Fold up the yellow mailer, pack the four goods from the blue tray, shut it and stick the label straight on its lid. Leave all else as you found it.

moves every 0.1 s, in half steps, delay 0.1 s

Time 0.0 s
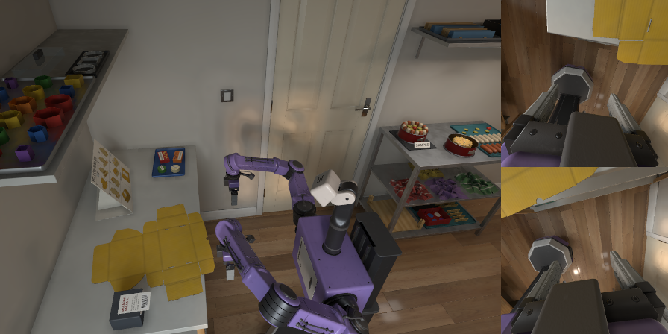C538 R487772542500600500486500599094e563745566 L488772440500600500485500599094e526707366

hold
R500500479
R500500447
R500500404
R498500368
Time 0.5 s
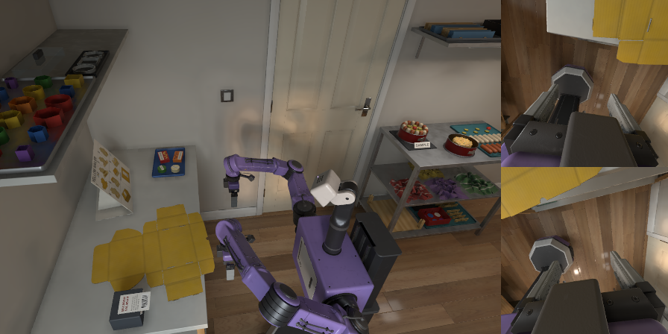C538 R487772535500600500486500599094e560745566 L488772440500600500485500599094e526707366

R499500345
R500500335
R500498347
R500498372
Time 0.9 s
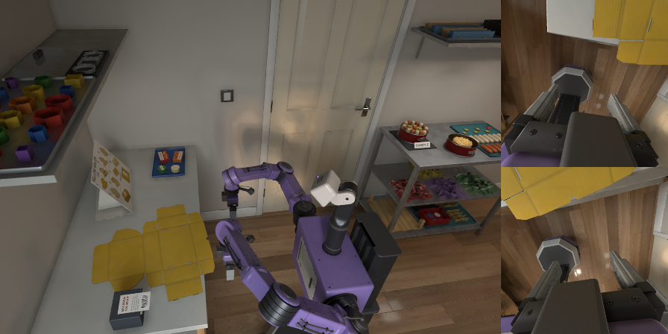C538 R487772513500600500486500599094e549747564 L488773440500600500485500599094e526707366

R501498410
R501500452
hold
hold
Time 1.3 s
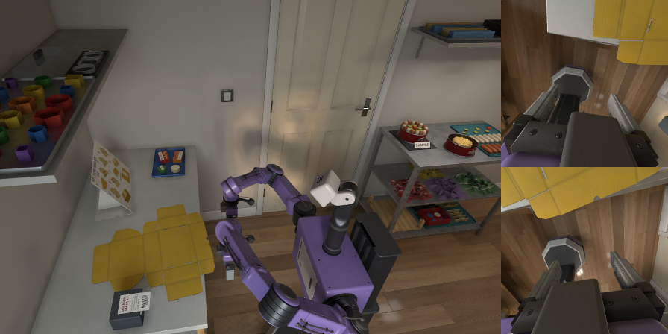C538 R487772498500600500486500599094e536747560 L488773440500600500485500599094e526707366

hold
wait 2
B500500495
B500500488
B500500479
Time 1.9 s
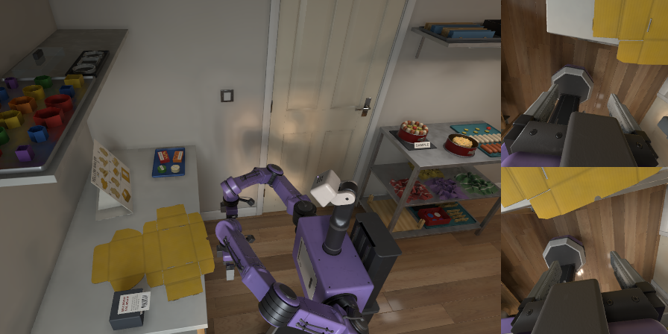C538 R487772498500600500486500599094e536747560 L488772441500600500486500599094e526707367

B500500471
B500500463
R503500501 L501500502 B500500455
B500500448
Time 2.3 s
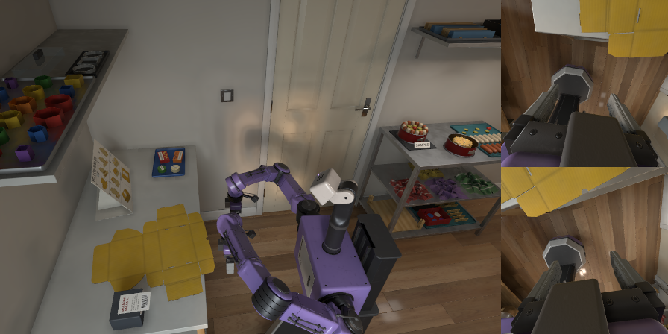C538 R493772507500600500494500600094e547747564 L488773449500600500494500600094e520707372

B500500442
R501498502 B500500437
R501498502 B500500432
B500500427
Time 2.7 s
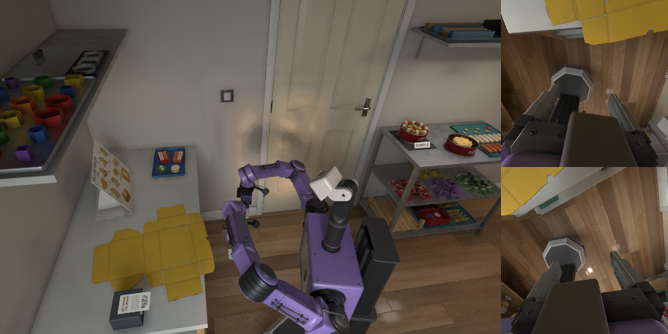C538 R509772525500600500513500599094e576747571 L493773470500600500513500599094e508707390

L501498502 B500500423
B500500420
B500500418
R502500499 L502500499 B500500417
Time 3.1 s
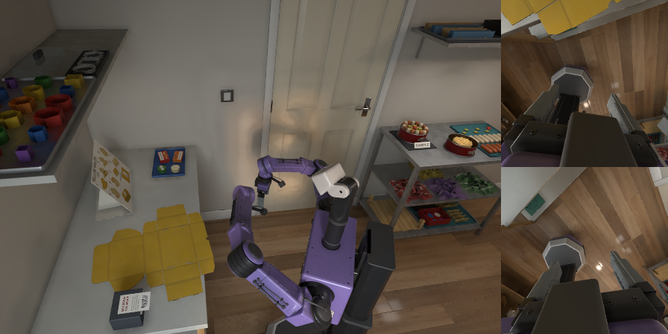C538 R528772541500600500533500594094e600747572 L502772489500600500533500594094e502707406

B500500416
B500500416
B500500416
B500500419
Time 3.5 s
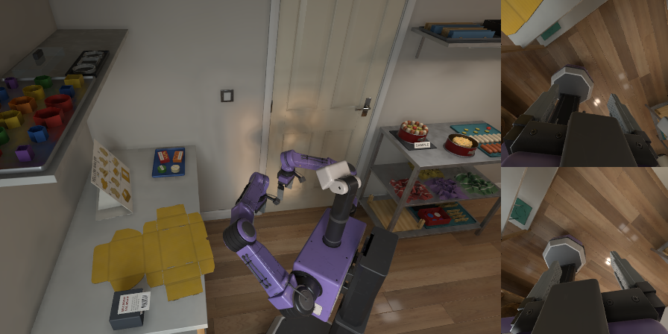C538 R557772553500600500555500583094e634747566 L518773510500600500555500583094e497707429

B500500422
B500500425
B500500429
B500500434
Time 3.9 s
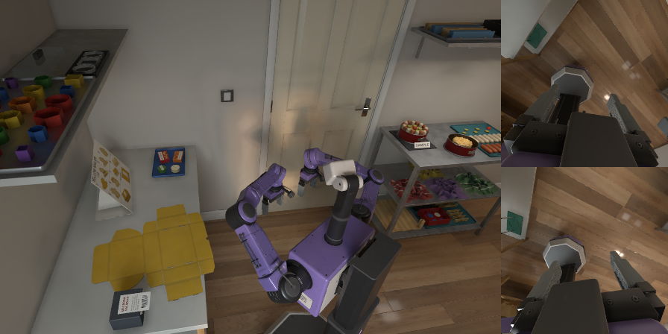C538 R585772559500600500573500568094e664747553 L538773526500600500573500568094e499707452

B500500440
B500500446
R497500499 L497500499 B500500453
B500500461
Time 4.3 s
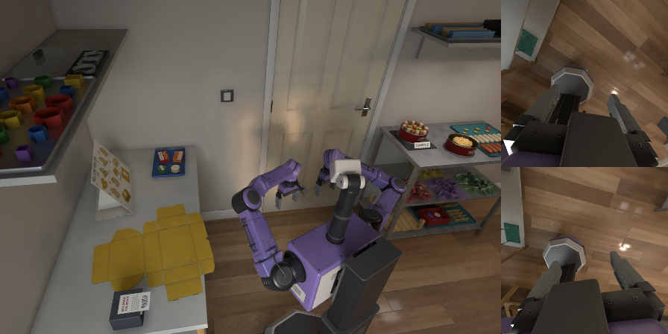C538 R608772558500600500585500553094e684747538 L556772534500600500584500554094e503707469

B500500468
B500500476
B500500484
R497500499 L497500499 B500500493
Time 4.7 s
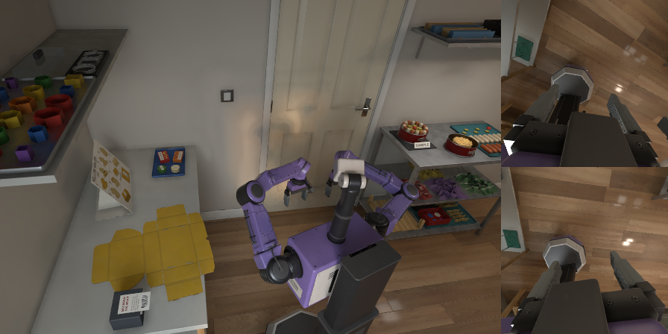C538 R620772556500600500590500545094e694747528 L565773538500600500589500545094e507707478

B502500498
B508500500
B516500500
B524500500
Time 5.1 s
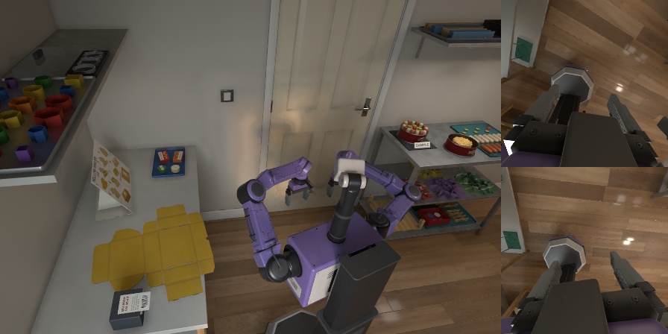C538 R621772556500600500590500543094e694747528 L566772539500600500590500544094e507707480

R498502505 B532500500
B539500500
L498500501 B545500500
B550500500
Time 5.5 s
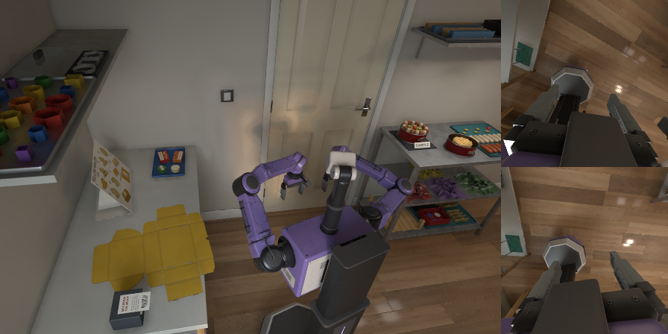C538 R615772570500600500590500543094e686747545 L559772553500600500590500544094e499707496

B556500500
B561500500
B565500500
B568500500
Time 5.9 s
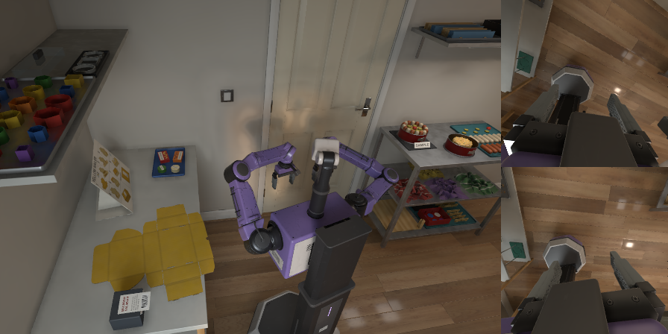C538 R606772589500600500590500543094e678747561 L550772572500600500590500544094e491707513

B570500499
B572500499
B573500499
B573500500
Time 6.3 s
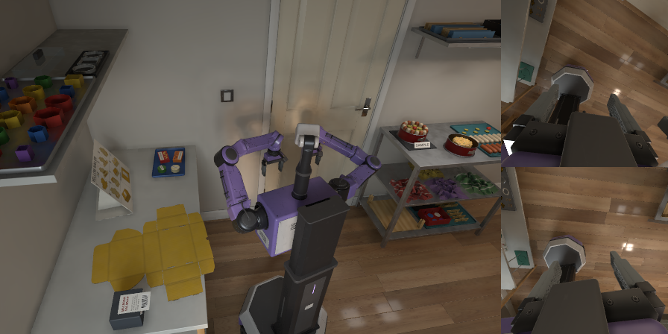C538 R593772616500600500590500543094e666747588 L537772599500600500590500543094e478707540

B571500500
B570500500
B567500499
B564500499
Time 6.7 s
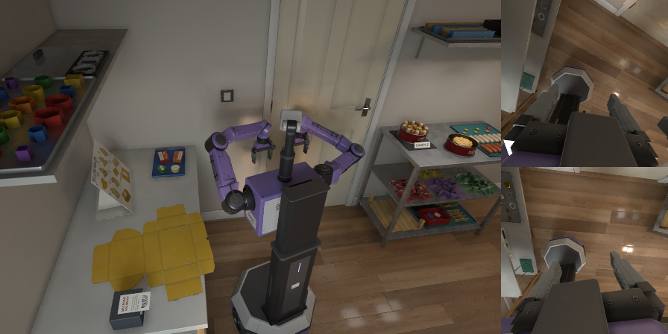C538 R579772645500600500590500543094e652747616 L524773627500600500590500543094e465707568

B560500500
B555500500
B549500500
B543500500
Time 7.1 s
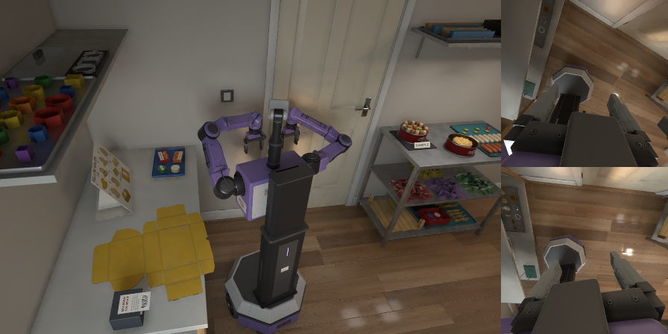C538 R567772671500600500590500543094e639747644 L512773653500600500590500543094e452707596

R501498497 B537500500
B530500500
B523500500
B515500500
